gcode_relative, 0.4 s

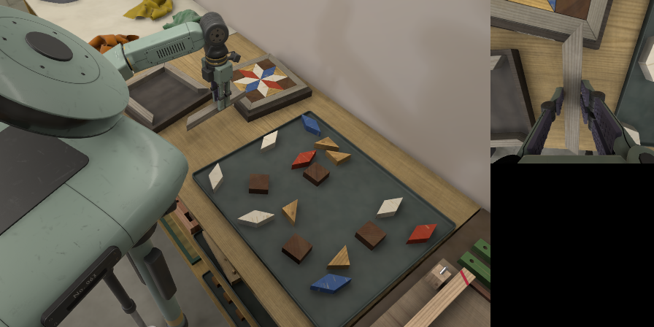R 668 113 105, 0 -1 -100, -24 -97 1, 27. Base. Camera -65 -473 882, 54 36 -76, 55 -83 -1

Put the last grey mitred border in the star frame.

G91 G1 X-4.7 Y90.5 Z-2.2 A0.1 B-0.2 C1.9 S0.0
